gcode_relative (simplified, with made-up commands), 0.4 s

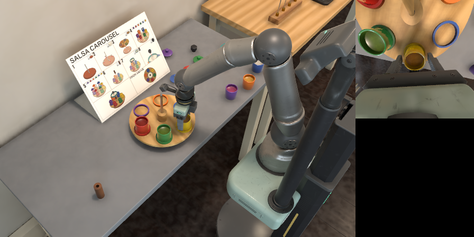R 398 134 85, 0 0 -100, 35 -94 0, 68. Base. Camera -180 816 1203, 42 -47 -78, -74 -67 0

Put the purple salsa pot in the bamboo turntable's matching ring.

G91 G1 X-0.7 Y-12.7 Z46.4 A-0.1 B-0.1 C-0.4 S68.0
